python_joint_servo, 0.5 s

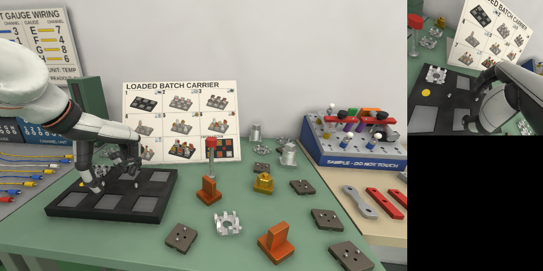R joints -21 -8 125 -32 34 28, 542 163 897, 1 2 -100, 100 2 1, 66, tips 21 23 176, 34 110 178, 9 111 178, -14 57 94, -31 55 85. Torso joints 361. Base. Camera 312 -236 1180, 79 47 -40, 50 -86 -1
arm.servo_j([-0.368, -0.142, 2.183, -0.557, 0.588, 0.497])
arm.gripper.move(0.066)
arm.move_thumb(0.021, 0.023, 0.176)
arm.move_index(0.034, 0.110, 0.178)
arm.move_middle(0.009, 0.111, 0.178)
arm.move_ring(-0.014, 0.057, 0.094)
arm.move_little(-0.031, 0.055, 0.085)
torso.move(0.361)
base.move(0.000, 0.000, 0.000)

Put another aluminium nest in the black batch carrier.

arm.servo_j([-0.172, -0.169, 2.209, -0.773, 0.713, 0.781])
arm.gripper.move(0.067)
arm.move_little(-0.030, 0.056, 0.084)
